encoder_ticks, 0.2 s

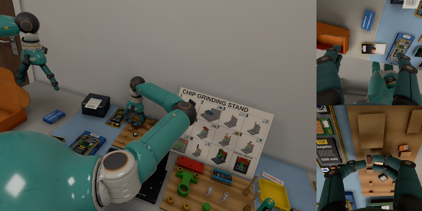R joints 118 60 -82 87 -82 85 -29, 583 -167 21, 0 0 -100, -14 -99 0, 11, tips 0 -15 129, 12 14 131, -12 13 131. L joints 153 81 -91 108 -57 100 -30, 436 213 242, 0 0 -100, 0 -100 0, 126, tips 0 75 145, 12 -74 147, -12 -74 147. Torso joints 341. Base. Camera -237 -314 687, 84 4 -54, 14 -98 16
3388,2727,1111,3034,1113,3014,1714,11,0,-15,129,12,14,131,-12,13,131,3790,2974,1018,3282,1400,3190,1711,126,0,75,145,12,-74,147,-12,-74,147,341,0,0,2048

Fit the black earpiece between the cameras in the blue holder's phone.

3380,2725,1109,3035,1107,3006,1715,11,0,-15,129,12,14,131,-12,14,131,3790,2974,1018,3282,1400,3190,1711,126,0,75,145,12,-74,147,-12,-74,147,341,0,0,2048
